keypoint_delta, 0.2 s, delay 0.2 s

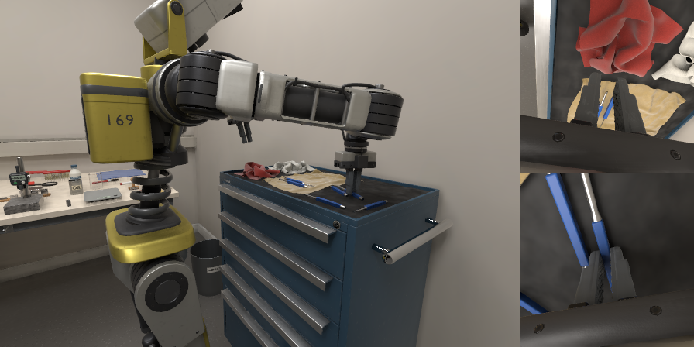R 286 202 740, 0 100 0, 99 0 16, 10. L -54 66 1019, 25 97 -3, 77 -18 62, 16. Base. Camera 614, 0 20 98, 100 0 0

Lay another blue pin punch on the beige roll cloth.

R471466539511500500491499501 L500500500 B500500500
